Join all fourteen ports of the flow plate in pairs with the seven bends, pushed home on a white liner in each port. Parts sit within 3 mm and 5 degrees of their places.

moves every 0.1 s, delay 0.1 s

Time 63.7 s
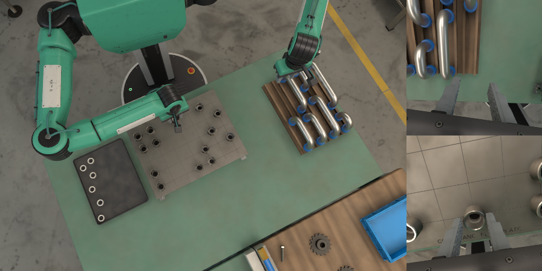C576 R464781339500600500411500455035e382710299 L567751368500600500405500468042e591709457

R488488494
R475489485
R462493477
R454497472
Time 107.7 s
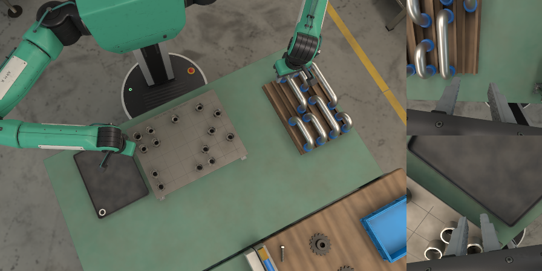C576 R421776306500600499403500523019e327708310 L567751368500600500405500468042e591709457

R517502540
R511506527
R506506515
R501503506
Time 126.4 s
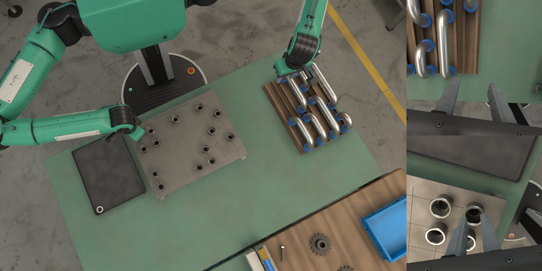C576 R427778320500600500421500562019e336708306 L567751368500600500405500468042e591710457

R495499493e496497502
R490499485500501500500e491495504
R483499471e481499508
R476501460500501500500e476502511
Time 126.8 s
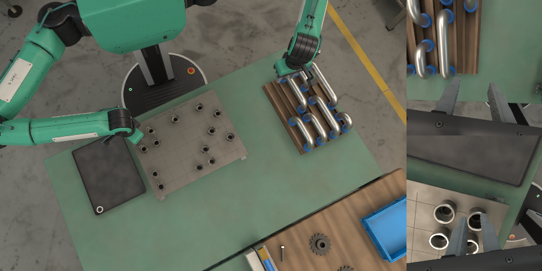C576 R426778317500600500422500562019e334707307 L567751368500600500405500468042e591709457

R473505454500502500500e478504511
R473508452500502500500
R473511453500502500500
R473511453
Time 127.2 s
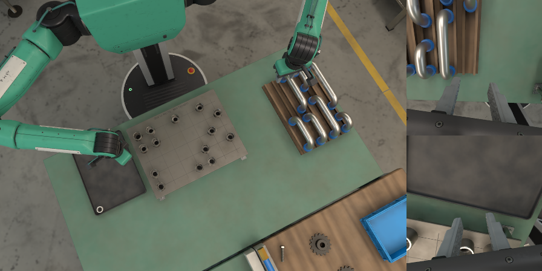C576 R415780297500600500423500564035e325708312 L567751368500600500405500468042e591709457

R474511453499502500500
R474511453499502500500
R474511453500502500500
R474512453500502500500e504504496
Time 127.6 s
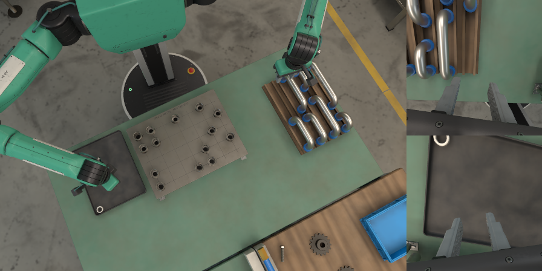C576 R404785275500600500425500566035e321711314 L567751368500600500405500468042e591709457

R474511454499502500500e508503495
R476510457
R482507467499501500500
R489504479
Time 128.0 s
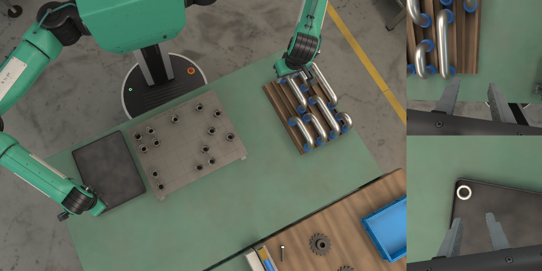C576 R393790255500600501427500568035e323713313 L567751368500600500405500468042e591709457

R495501491
hold
hold
hold
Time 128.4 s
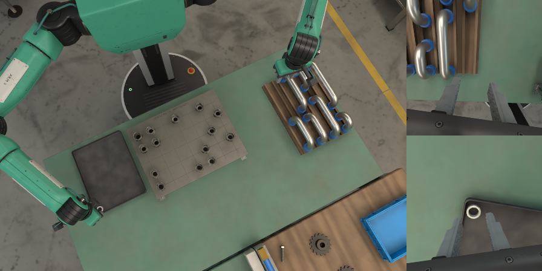C576 R390792249500600500427500568035e324714312 L567751368500600500405500468042e591709457

hold
hold
R501499501
hold
hold
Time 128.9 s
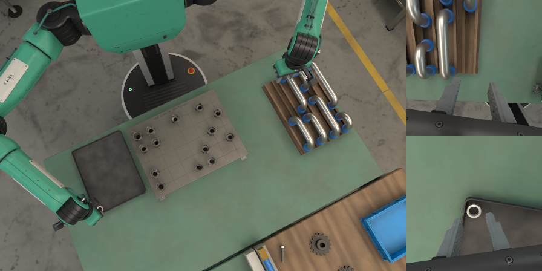C576 R390792249500600500427500569035e324714312 L567751368500600500405500468042e591709457

hold
R499508500
R499515500
R499515501
